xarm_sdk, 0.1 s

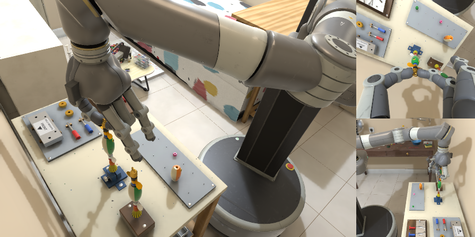R 653 -308 215, 0 0 -100, -13 99 0, 6, tips 0 -17 157, 30 94 176, 0 13 159, -30 99 175. Base. Camera 888 1 623, -62 -34 -71, -56 82 9
arm.set_servo_cartesian([652.7, -307.7, 215.5, 180.0, -0.2, -172.6])
arm.set_gripper_position(35)
arm.move_thumb(0.0, -16.9, 157.1)
arm.move_index(30.3, 94.3, 176.3)
arm.move_middle(0.0, 12.6, 159.3)
arm.move_ring(-30.3, 99.4, 174.8)
base.move(0.0, 0.0, 0.0)

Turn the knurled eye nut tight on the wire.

arm.set_servo_cartesian([651.7, -307.9, 215.2, 179.9, 0.1, -194.1])
arm.set_gripper_position(0)
arm.move_thumb(0.0, -4.4, 149.8)
arm.move_index(30.3, 94.2, 176.4)
arm.move_middle(0.0, -6.6, 147.2)
arm.move_ring(-30.3, 100.1, 174.5)
